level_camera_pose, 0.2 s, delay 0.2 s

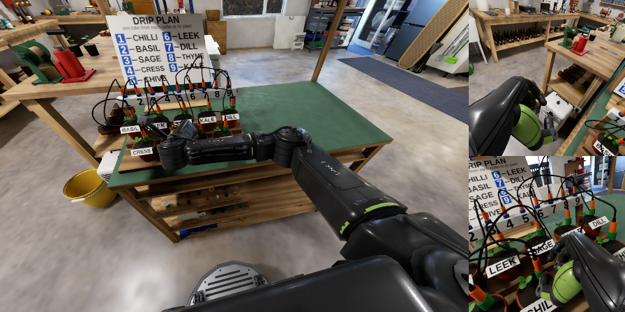R -216 378 454, -59 62 52, 54 -18 82, 11, tips 17 28 107, 17 66 108, 7 44 74, -10 40 66, -21 39 59. L -548 167 298, 20 71 67, 96 0 -29, 11, tips 17 -28 106, 18 -65 107, 7 -44 74, -10 -40 66, -21 -39 59. Base. Camera 493, 0 74 67, 100 0 0
R446594364441562552554482582011t500500500i500500500m500500500r500500500l500500500 L363542325520571567596500471011t500500500i500500500m500500500r500500500l500500500 B500500500

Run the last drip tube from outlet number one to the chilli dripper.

R461579355441562552554482582012m500500499l500500499 Li500499500r500500499
